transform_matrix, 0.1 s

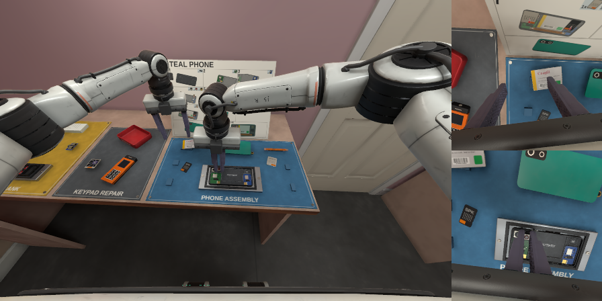R 463 24 35, 0 0 -100, -4 -100 0, 10. L 603 198 64, 0 0 -100, 14 -99 0, 82. Base. Head 0 48. Camera 149 0 472, 67 0 -74, 0 -100 0
right matrix: 0.999 -0.044 -0.004 0.463 -0.044 -0.999 -0.001 0.024 -0.004 0.002 -1.000 0.035; gripper: 0.010
left matrix: 0.990 0.140 -0.003 0.603 0.140 -0.990 -0.004 0.198 -0.004 0.004 -1.000 0.064; gripper: 0.082
base: 0.000 0.000 0.000
head: 0.001 0.838

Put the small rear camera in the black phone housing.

right matrix: 0.999 -0.044 -0.004 0.463 -0.044 -0.999 -0.001 0.024 -0.004 0.002 -1.000 0.034; gripper: 0.016
